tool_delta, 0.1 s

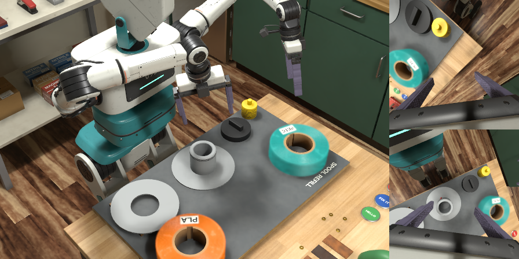R 18 991 1141, 13 98 15, 98 -16 15, 128. L 320 1078 1394, 15 97 -21, -1 22 98, 128. Base. Camera 1203, -1 68 73, 100 2 0

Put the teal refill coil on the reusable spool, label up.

R489529519492502523500 L480496512518501483500
